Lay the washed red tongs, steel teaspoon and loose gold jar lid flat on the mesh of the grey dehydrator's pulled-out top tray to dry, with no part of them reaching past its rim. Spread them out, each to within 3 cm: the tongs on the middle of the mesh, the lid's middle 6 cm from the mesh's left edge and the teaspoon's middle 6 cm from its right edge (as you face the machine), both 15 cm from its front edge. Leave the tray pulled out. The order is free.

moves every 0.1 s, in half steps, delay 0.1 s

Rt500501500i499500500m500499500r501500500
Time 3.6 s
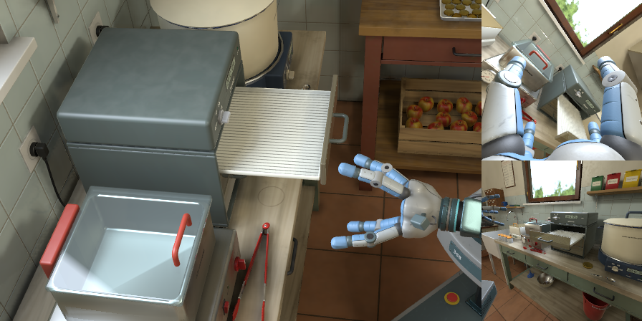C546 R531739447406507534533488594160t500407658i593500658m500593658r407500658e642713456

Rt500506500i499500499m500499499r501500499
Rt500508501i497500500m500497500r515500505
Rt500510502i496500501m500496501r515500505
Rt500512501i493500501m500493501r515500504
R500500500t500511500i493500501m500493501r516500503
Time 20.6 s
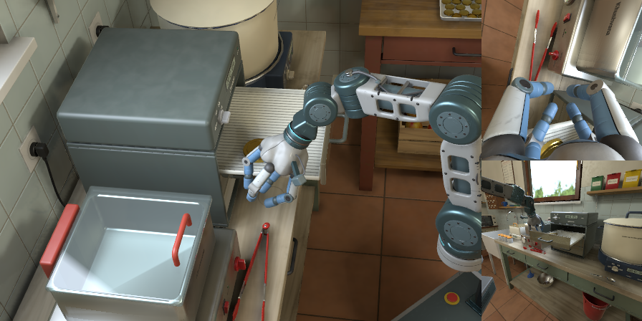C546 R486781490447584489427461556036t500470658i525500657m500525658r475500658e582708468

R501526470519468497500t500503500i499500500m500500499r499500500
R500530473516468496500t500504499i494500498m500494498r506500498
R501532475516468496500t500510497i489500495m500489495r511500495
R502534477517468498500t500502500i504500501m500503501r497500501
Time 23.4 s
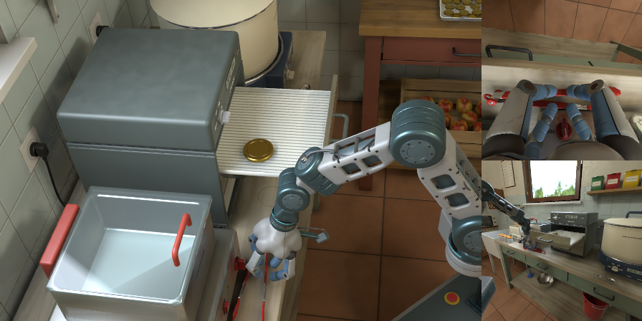C546 R486824471472596495427476436031t500475657i525500657m500525658r475500657e561717464

R496520500
R497516499
hold
hold
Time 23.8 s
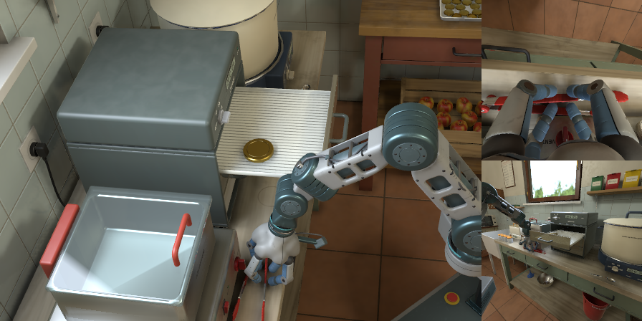C546 R486827471472596495427476436031t500475657i525500657m500525658r475500657e559719465

R500500500
hold
Rt500504500i496500500m500495500r504500500
hold
Rt500504500i496500500m500495500r505500500
Rt500505500i496500500m500495500r505500500
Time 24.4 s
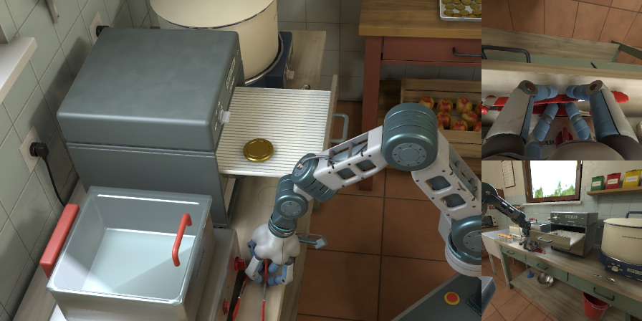C546 R486827471472596495427475436024t500478657i522500657m500521658r478500657e559719465

Ri496500500m500495500r505500500
Rt500505500i496500500m500495500r505500500
Rt500505500i496500500m500495500r505500500
Rt500499500i496500500m500495500r505500500
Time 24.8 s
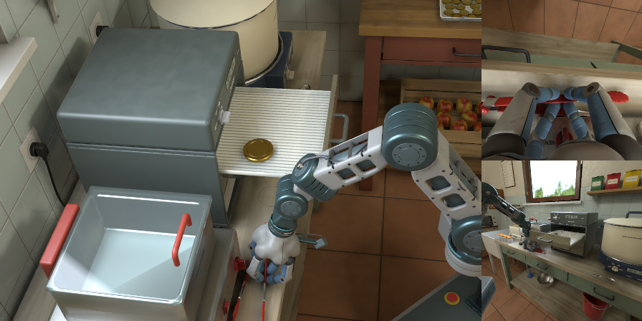C546 R486827471472596495427475436014t500483658i518500657m500516658r484500657e559719465

Rt500498500i496500500m500494500r505500500
Rt500501499i501500500m500498499r501500499
Rt500511495i487500493m500486492r513500492
Rt500520490i474500484m500474482r526500483
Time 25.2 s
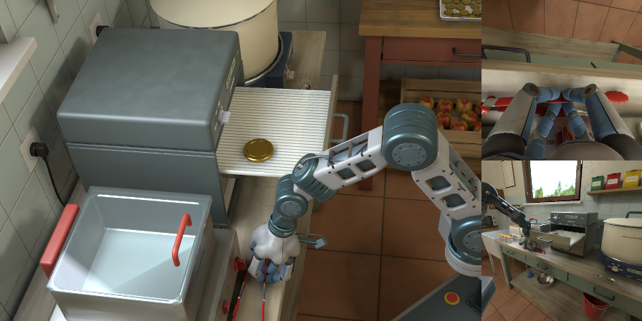C546 R486827471472596495427475436012t500482658i516500658m500513659r486500658e559719465

Rt500524485i466500475m500465473r534500474
Rt500521487i468500477r533500475
Rr532500476
Ri470500478m500467475
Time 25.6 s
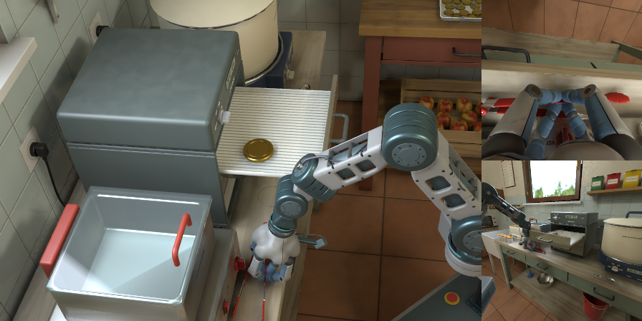C546 R486827471472596495427476436004t500488655i512500656m500511657r489500656e559719465

hold
R502498499
R512494496
R522488495
R529476495
R531468495
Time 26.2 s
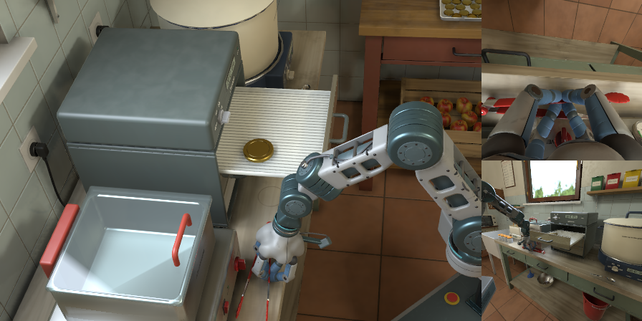C546 R490825470472596495427475436003t500489655i511500655m500511657r489500656e563717464

R527464495i472501480m500468476r531501477
R521466496t500518489i472501480r532501476
R511478499i472501480m499468475r532501476
Ri472502480m499467475r532502476
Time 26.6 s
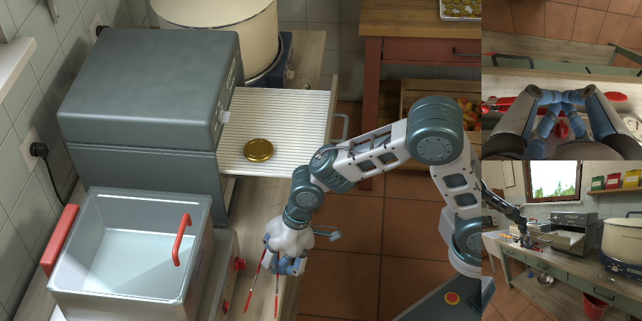C546 R494818469471596495427475436003t500489655i511500655m500511657r489500656e569714462

R500500500i472502480m499467475r532502476
Ri472502480m499467475r532502476
R501496497502502499500i472502480m499467475r532502476
R508478489504506498500i472502480m499467475r532502476
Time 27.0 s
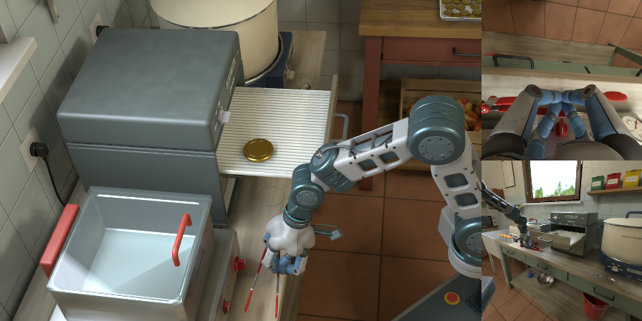C546 R494818469472596496427476436003t500489655i511500655m500511657r489500656e570713462

R516456478505512497500i472502481m499467475r532502476
R527434469509518496500i472503481m499467475r532502476
R531424464510520493500i472503481m499467475r532503476
R535416462510522493500i473503481m498467475r532503476
